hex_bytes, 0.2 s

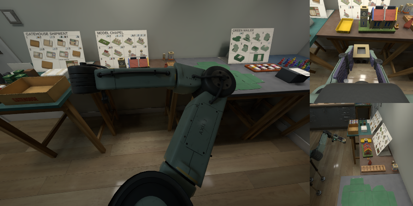R -215 274 451, -12 53 84, 99 0 14, 39. Base. Head -5 43. Camera 1244, 0 68 73, 100 0 0

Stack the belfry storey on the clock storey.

89580379D800800800C09800800800800800
